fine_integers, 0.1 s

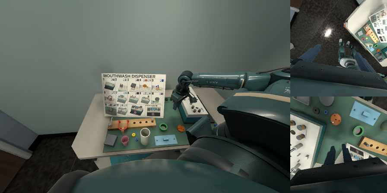R 322 -447 162, 0 0 -100, -5 100 0, 22. L 392 278 620, 0 0 -100, 0 -100 0, 110. Base. Head -35 42. Camera 98 -48 621, 61 -43 -67, -57 -82 0
32167,-44728,16230,-710,31370,-44,2219,39215,27795,62007,-31409,2,-19,11000,0,0,0,-6111,7326

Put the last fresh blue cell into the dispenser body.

34126,-40362,14930,-1257,31353,-43,2219,39220,27783,61976,-31416,9,-10,11000,-26,-12,-1,-6098,7323
